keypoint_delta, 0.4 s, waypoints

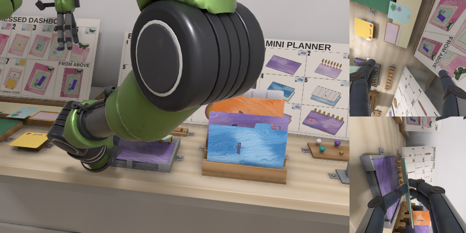R -129 349 784, 17 15 97, 3 -99 15, 0, tips 0 -6 143, 12 7 146, -12 7 146. L -318 187 1128, 8 100 -3, -5 3 100, 126, tips 0 75 145, 12 -74 147, -12 -74 147. Base. Camera 434, 1 35 94, 100 -3 0

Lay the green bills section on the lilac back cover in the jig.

R501505501500500501500500501t500523487i500477487m500476486 L500500500 B500501500
